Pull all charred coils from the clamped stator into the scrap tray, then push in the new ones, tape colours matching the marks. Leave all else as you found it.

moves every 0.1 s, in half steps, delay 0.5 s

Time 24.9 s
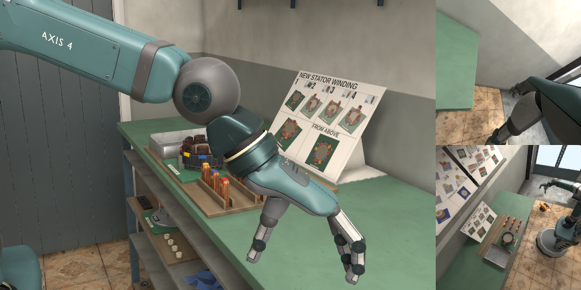C517 R520573364500600501596500473096t515488623i521606624m504606625e408501390

hold
R500498500
R500490500e500490500
R500480500e500478500
R500470500e500466500
R500462500e500460500
R500452500e498458501
R500448500e498458501
R500450500e498458501
R500456500e500458500
R500458500e500458500
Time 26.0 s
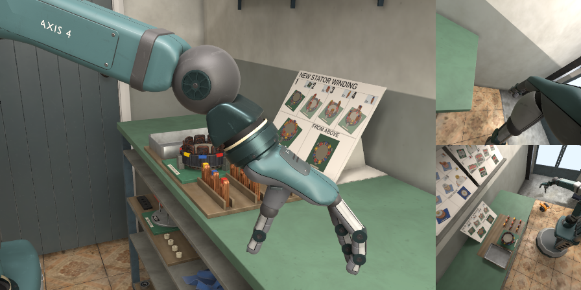C517 R520569364500600501596500473096t515488623i521606624m504606625e408497390

R500458500e500458500
R500460500e500458500
R500460500e500458500
R500458500e500458500
R500458500e500458500
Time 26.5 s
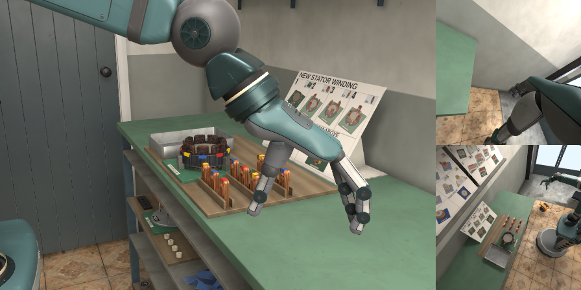C517 R520556364500600501596500473096t515488623i521606624m504606625e408485391

R500458500e500458500
R500458500e500458500
R500458500e500458500
R500458500e500458500
R500460500e502458499
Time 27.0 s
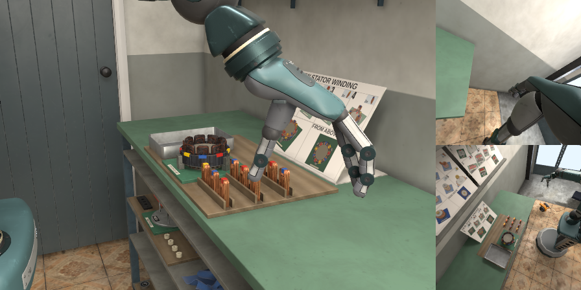C517 R520545364500600501596500473096t515488623i521606624m504606625e408474391

R500460500e500458500
R500456500e500458500
R500456500e500458500
R500460500e502458499
R502464499e502458499
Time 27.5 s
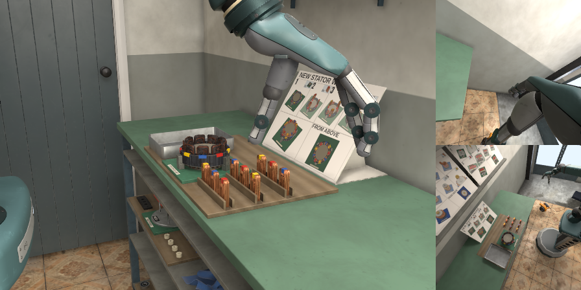C517 R520533364500600501596500473096t515488623i521606624m504606625e408463391

R500470500e502458499
R500478500e502468499
R500488500e500486500
hold
hold
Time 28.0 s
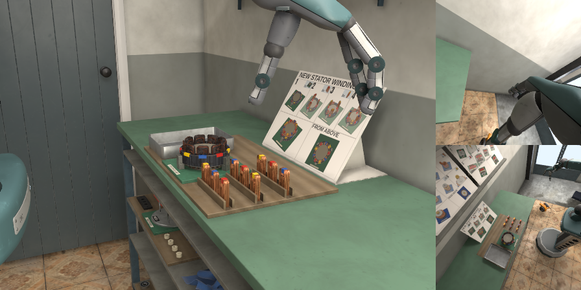C517 R520522364500600501596500473096t515488623i521606624m504606625e408451391

hold
hold
R500500500
B500500505
B500500512
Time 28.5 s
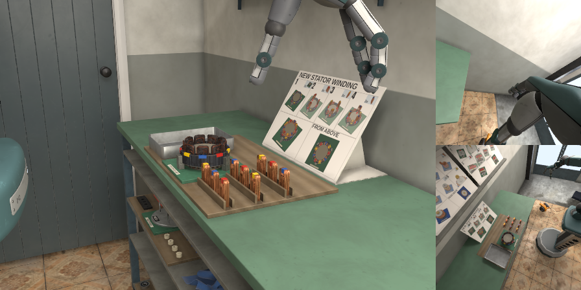C517 R521517364500600501596500473096t515488623i521606624m504606625e408445390

B500500521
B500500529
B500500537
B500500544
B500500551
R499500503 B500500557
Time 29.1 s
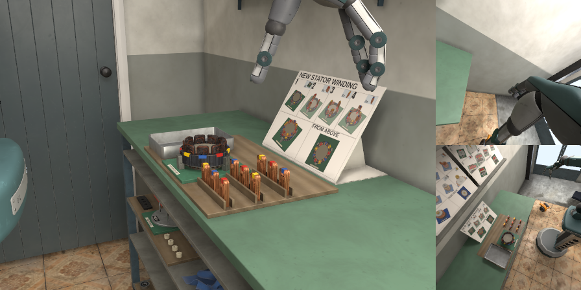C517 R521517367500600501597500475096t515488623i521606624m504606625e408445391

B500500563
B500500567
B500500573
B500500577
B500500579
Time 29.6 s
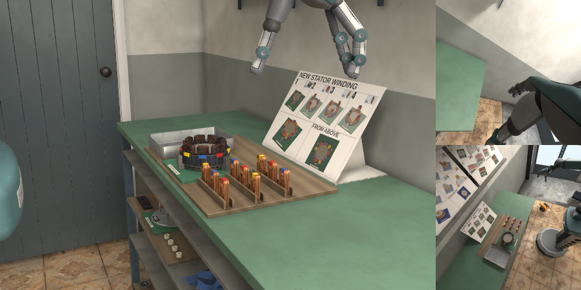C517 R523517390500600501600500491096t515488623i521606624m504606625e408445394

B500500581
B500500583
B501500584
B501500583
B500500582
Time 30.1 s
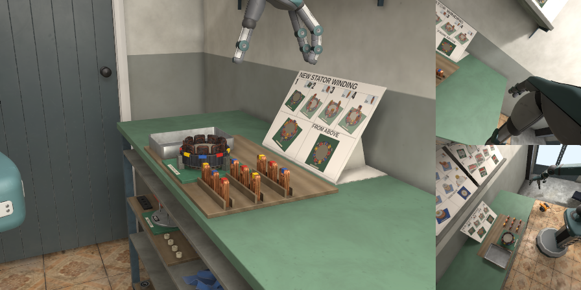C517 R517517427500600501598500518096t515488623i521606624m504606625e405445400

B500500580
R498498501 B500500577
B500500574
B500500570
B500500564
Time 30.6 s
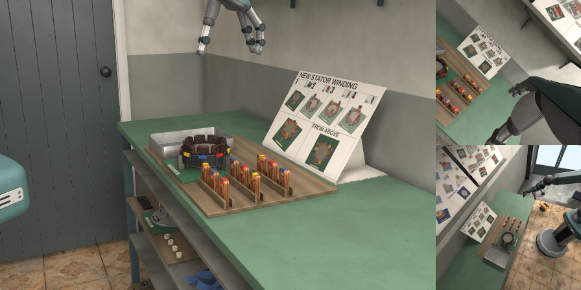C517 R499517467500600501588500548096t515488623i521606624m504606625e401445407

R500500500 B500500559
R502500499 B500500552
B500500546
B500500539
B500500531
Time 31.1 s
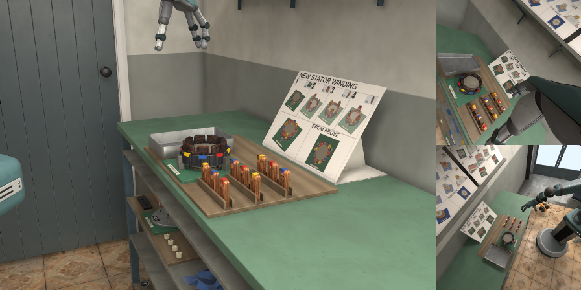C517 R473517496499600501571500570096t515488623i521606624m504606625e395445411

R500500500 B500500523
B500500515
R502500499 B500500507
B504500501
B514500498
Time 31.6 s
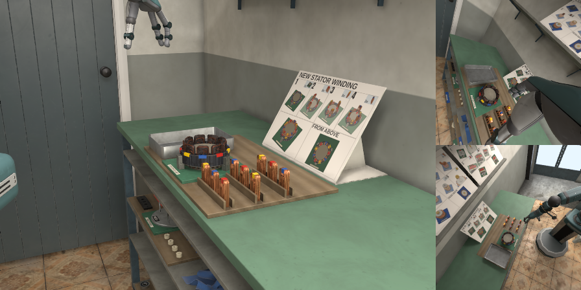C517 R453517509499600501558500582096t515488623i521606624m504606625e390445413

B525500497
B536500497
B545500496
B553500495
B560500494
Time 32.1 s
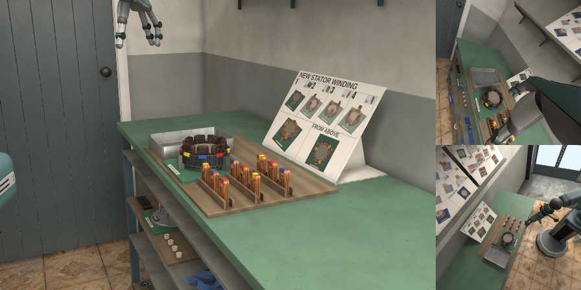C517 R448517512499600501555500584096t515488623i521606624m504606625e389445413

B564499494
B566499494
B566500496
B565500497
B561500495
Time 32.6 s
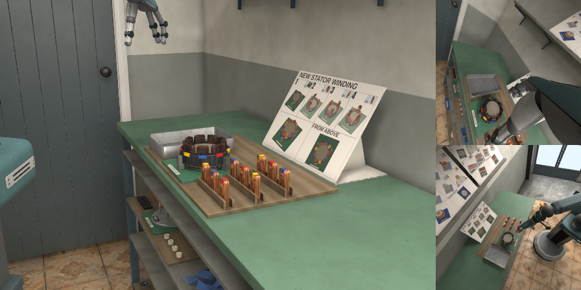C517 R450517535499600501556500583096t515488623i521606624m504606625e389445434

B555500495
B547500495
B537500496
B528500498
B517500499
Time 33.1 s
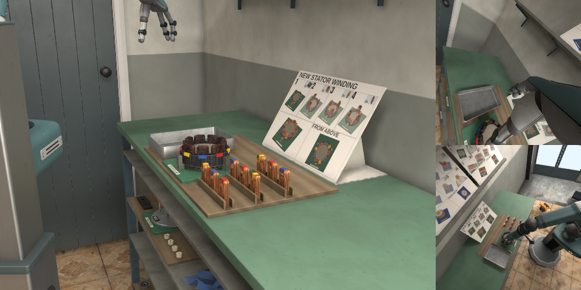C517 R452517569499600500558500582096t515488623i521606624m504606625e390445469

hold
hold
hold
hold
hold
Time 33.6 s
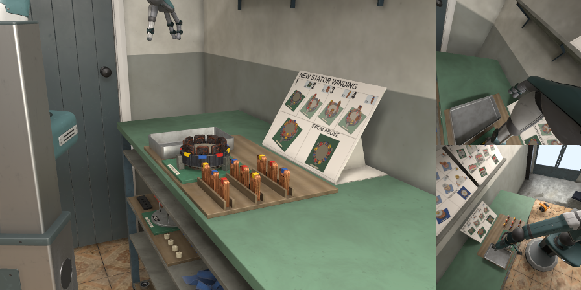C517 R455517590499600500559500581096t515488623i521606624m504606625e391445492

hold
hold
hold
hold
Rm500497500
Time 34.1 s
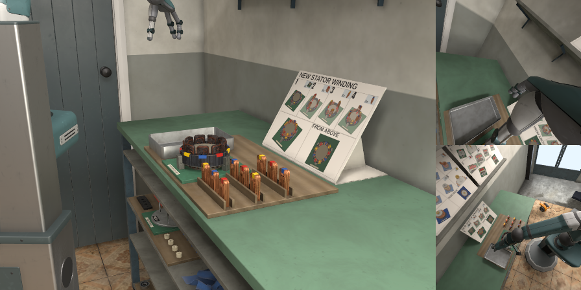C517 R455517590499600500559500581096t515488623i521606624m504606625e391445494

Ri498500500m500480498
Ri496500500m500453483
Ri495500500m502445459
Rm502463455
Ri498500500m502486469
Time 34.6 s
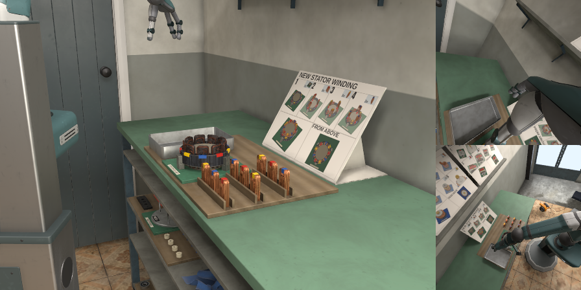C517 R455517590499600500559500581096t515488623i521606624m504606625e391445494

hold
Rm500499496
Rt500502501i500498501
R509514491t500512501i500489501
R522536481498502496500i500489501
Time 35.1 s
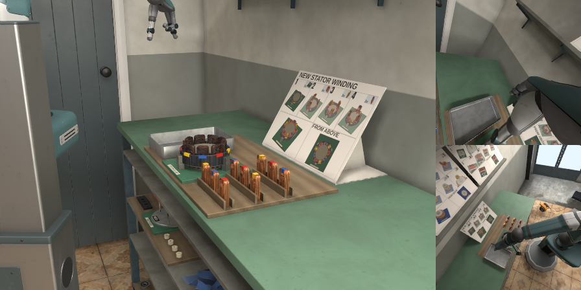C517 R455517590499600500559500581072t515488623i516604624m506545582e391445494

R536562464497504495500t500512501i500487500
R546582448496506495500t500507499i500487500
R548592436495506494500t500506499i500487500
R545596426494506492500t500509499i500487500
R539596418494506492500t500511500i500488500
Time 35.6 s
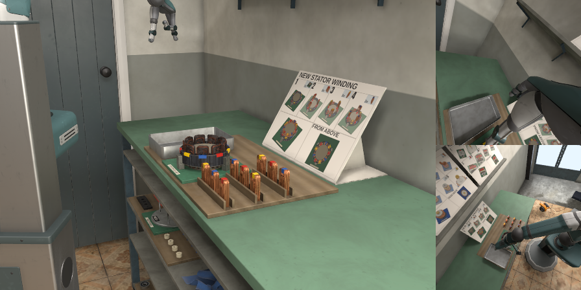C517 R456519589500600500559500581062t515493624i516597625m506543575e391445494

R533594410494508492500t500511500i500490500
R525588407494508492500t500511500i500496500
R517582408492506493500t500509500i500497500
R509574423493506494500t500502499i500494499
R504562441t500499500i499499500
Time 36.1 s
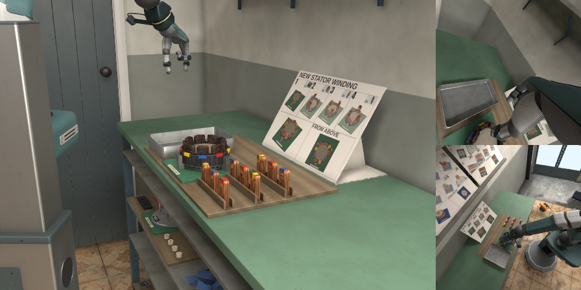C517 R468542574506600496563500578037t515509624i516577625m506543575e395445496

R503554463497502497500t500506499i500495499
R503548483t502519496i502485496m500500497
R502532495t500501500i500501500m500501500
R501514497t500497501
Rt499493502
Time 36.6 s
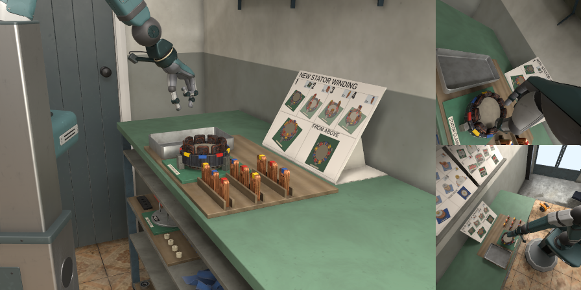C517 R472565552511599491568500574020t515521624i516568625m506543574e402447498

Ri499504501
hold
hold
Rm500499500
hold
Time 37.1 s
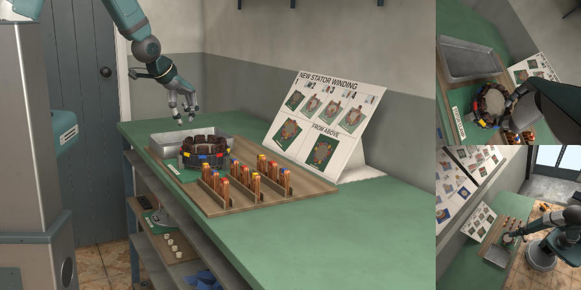C517 R473573549512599489568500573015t515526624i516567625m506544574e408449501

Rt500501500i500499500
R504518500
R509540496
R511560495500502500500
R513570494
R509564496499500498500
R504548498t500502500i500497500
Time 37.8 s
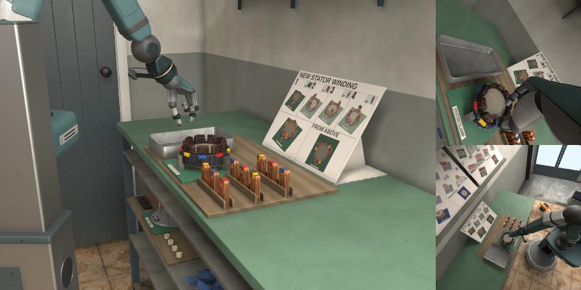C517 R473573548512599489568500573017t515524624i515569626m506543574e408449501

R500528500t500505500i500495500
R500512500i500495500
R500504500t500505500i500494500
Rt499504500i500494500
Rt500504500i501494500
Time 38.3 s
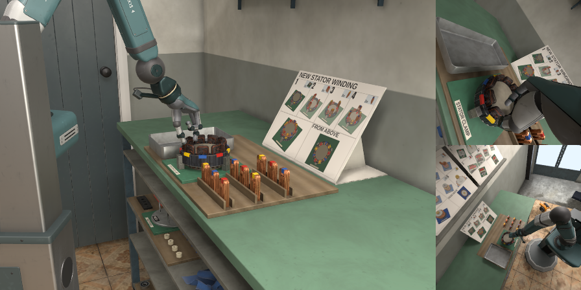C517 R476588548512599488569500572016t515525624i515569626m506543574e421456509

Rt500504500i501494500
Rt500505500i501494500
Rt501509497i501490496m500500499
Rt502522491i504477489m500500497
Rt504534483i507466480
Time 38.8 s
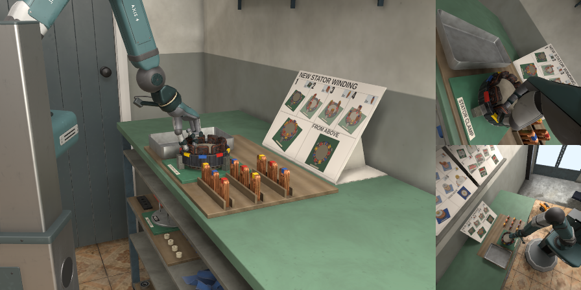C517 R476592548513599488569500573006t515532624i515561626m506543574e424458511

Rt505535481i508466479m500500497
Rt505536482i508465479m500500497
Rt504535482m500500497
R498496501m500500497
R498492501m500500497
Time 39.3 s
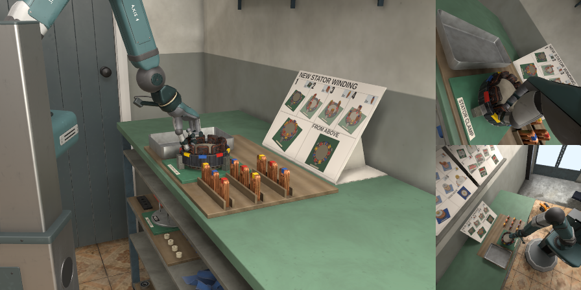C517 R476592548513599488569500573000t515535624i516556625m506543573e424458511

R500478500
R500458500m500500497
R497442499
R498438501m500500497
R502434504499500503500
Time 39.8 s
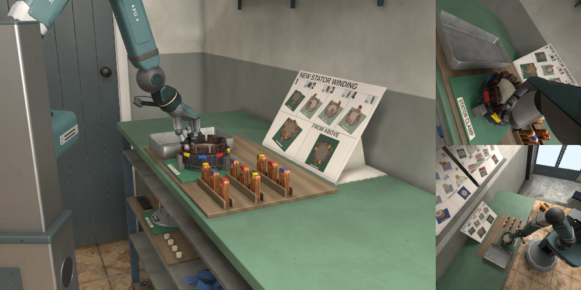C517 R476592547513599488569500573000t516536624i516556625m506544568e424458511

R503432507
R509450524498502510500t507535482m500501499
R517476547497502517500t507531485i507468482
R529496573494504525500t505525490i505475488m500501498
R535504596491506533500t504518493i503481492m500501498
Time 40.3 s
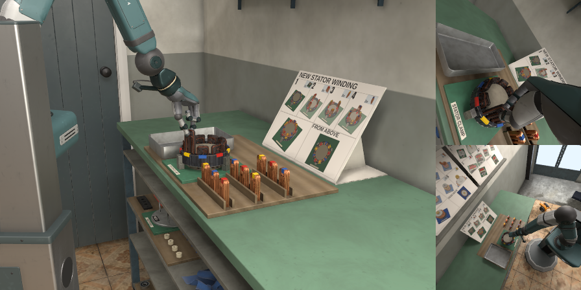C517 R476579548513599489569500573000t514536624i516556625m506544564e416452506

R539508610487508534500t505521492i504478490m500501499
R539510614485508534500t505525490i505474488m500500501
R538510617482508533500t506529487i506471485
R538508617481510531500t506532484i506468482
R536510607481510526500t506536481i507465479
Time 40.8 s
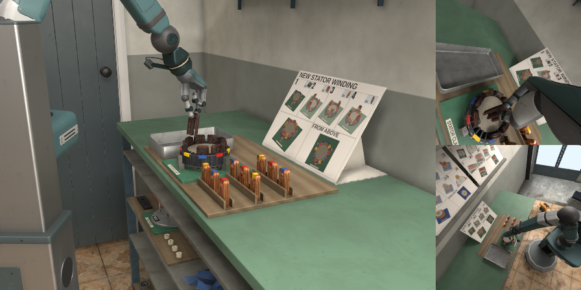C517 R480571560497599484569513571000t514536624i516556625m506545562e413451506

R533512595482508524500t507536481
R525528574486506517500t507535482
R518554553490506511500
R510574531494504507500
R504584514t507532485i507468482
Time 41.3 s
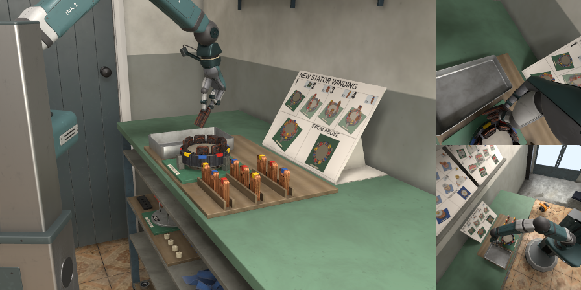C517 R488573590465589469566546560000t514536624i516556625m506545562e431472528

R502574504t506525489i505474487m500500499
R502554499t505518493i503481492
R502532499t502509498i502491497
R500514500t499500500i501500500m500500501
R500504500t499499500i500502500
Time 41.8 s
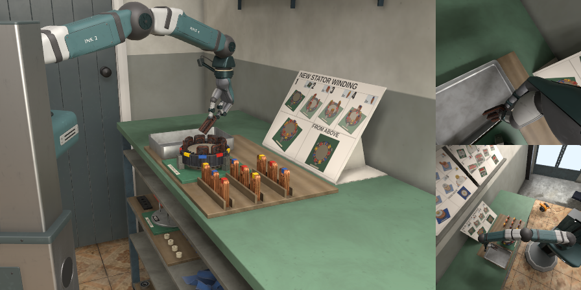C517 R492587605453579461561561550000t514536624i516556625m506545562e441505544

Rt499497499i499504499
Rt500491499i499510499m500499503
R500500500500500500500i499511499m500499503
Rt501495500i499506500m500499507
Rt501499501m500500505
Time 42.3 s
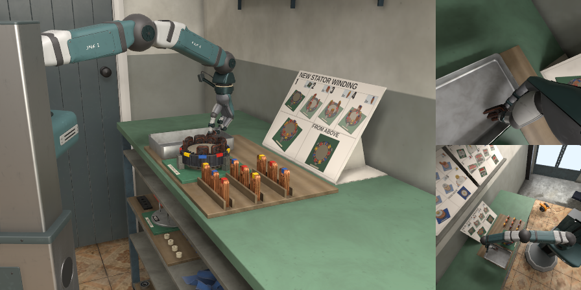C517 R492598605453580462562560550003t515534624i517557626m506545562e443513546

Rm500501504
Rm500501503
Rt500501500m500500502
Rt500499500i500501500m500500502
R508490507m500500502
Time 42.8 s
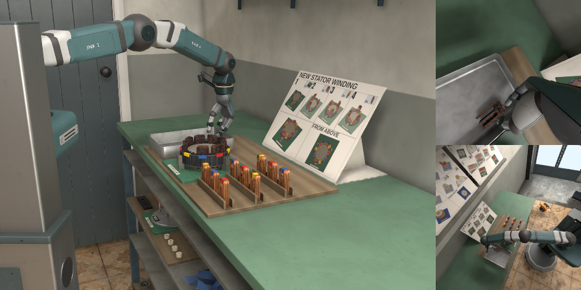C517 R492598605453580462562560551016t515525624i515568625m506544568e443513546

R518476516
R520462515
R510450508t500502500m500499501
R500442496502502499500t500504500i500498500
R492438484505506496500t501513497i501489497m500499499
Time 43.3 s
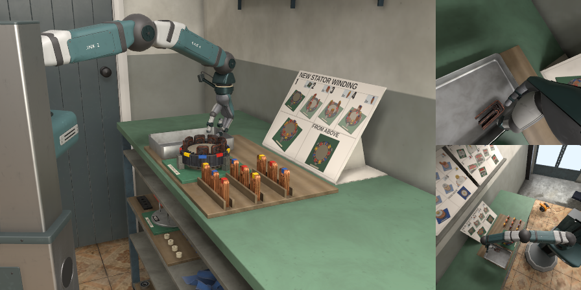C517 R493598605453580462562560551016t515525624i515569625m507544572e443513546

R486452469509512491500t501505499i501496499m499500500
R479476455512516488500t501511497i502490498m500500498
R471490441517520485500t500499500i500502501m500500501
R465496428520524482500t500505499i500495499m500500498
R457498416524528480500t499491502i498506502m500500502
